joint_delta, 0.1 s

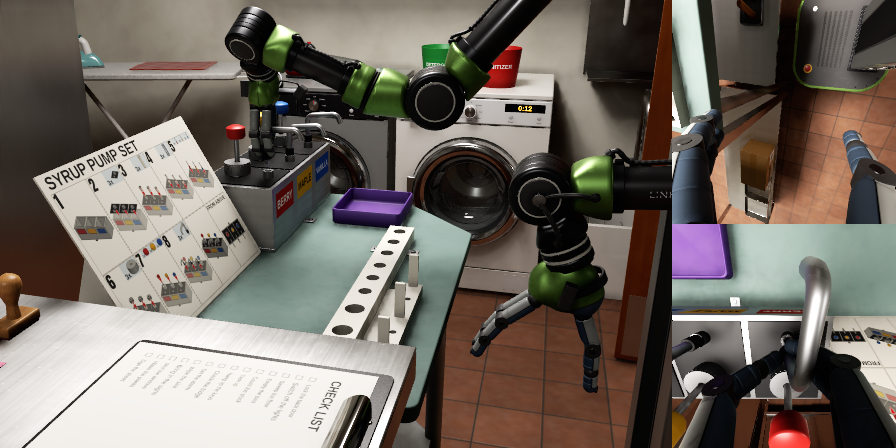R joints -6 33 81 -43 -110 -104, 647 -237 991, 0 0 -100, -6 100 0, 3, tips 0 -9 142, 12 10 145, -12 12 146. L joints -4 -53 138 1 -110 2, 130 219 846, 25 0 -97, -97 3 -25, 126, tips 0 75 145, 12 -74 147, -12 -74 147. Torso joints 661. Base. Camera 181 1076 1340, 23 -91 -34, -97 -24 -1

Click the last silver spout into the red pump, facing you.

R499499502500498500497t500533477i500467479m500464476 L499500500500500501500i500500500m500500500 B500500500
